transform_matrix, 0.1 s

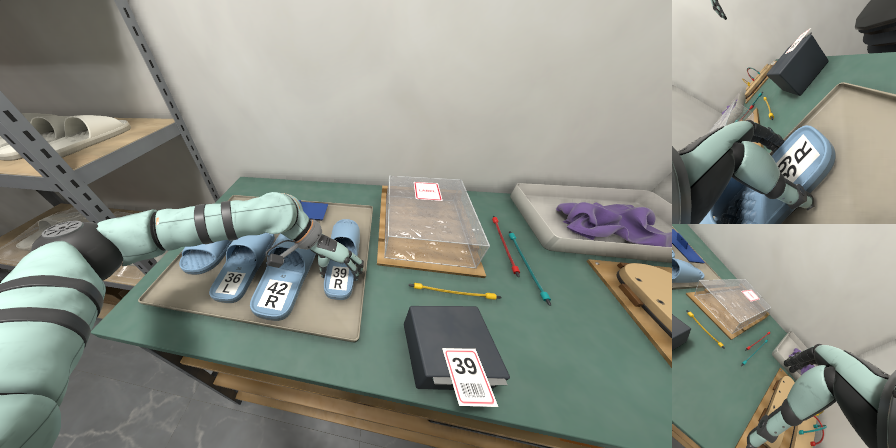R 334 -397 1136, 0 0 -100, 100 0 0, 81, tips 13 -10 103, 18 89 104, 3 90 105. L 493 86 864, 1 -9 -100, -5 99 -10, 63, tips 12 -2 106, 17 -77 106, 3 -78 105. Base. Head 11 30. Camera 194 17 1299, 72 17 -67, 19 -98 -4
right matrix: -0.001 1.000 -0.003 0.334 1.000 0.001 0.001 -0.397 0.001 -0.003 -1.000 1.136; gripper: 0.081; thumb: 0.013 -0.010 0.103; index: 0.018 0.089 0.104; middle: 0.003 0.090 0.105
left matrix: -0.999 -0.048 0.005 0.493 -0.049 0.994 -0.095 0.086 -0.001 -0.095 -0.995 0.864; gripper: 0.063; thumb: 0.012 -0.002 0.106; index: 0.017 -0.077 0.106; middle: 0.003 -0.078 0.105
base: 0.000 0.000 0.000
head: 0.198 0.523

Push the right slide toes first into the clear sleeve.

right matrix: -0.001 1.000 -0.002 0.333 1.000 0.001 0.001 -0.396 0.001 -0.002 -1.000 1.136
left matrix: -0.999 -0.048 0.006 0.493 -0.048 0.994 -0.096 0.086 -0.001 -0.096 -0.995 0.869; gripper: 0.044; thumb: 0.014 -0.028 0.104; index: 0.017 -0.056 0.104; middle: 0.004 -0.068 0.104
